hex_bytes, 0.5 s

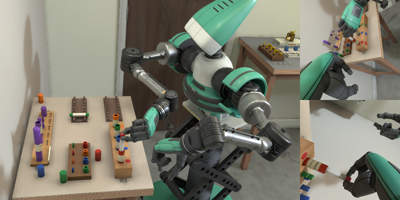R -27 685 903, -94 27 -20, 20 -3 -98, 2, tips 16 35 124, 16 59 125, 7 45 63, -10 43 56, -22 42 51. L 103 656 714, -14 98 -11, 66 1 -75, 14, tips 15 -26 125, 15 -67 126, 6 -43 74, -10 -40 66, -22 -39 59. Base. Camera 843, 5 51 86, 100 -9 0

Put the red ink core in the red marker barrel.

A367D18A47F6802827FFF800800800800800800800800800800800800800800800800800800800800800DA7800800800800800800800800800800800800800800800800800800
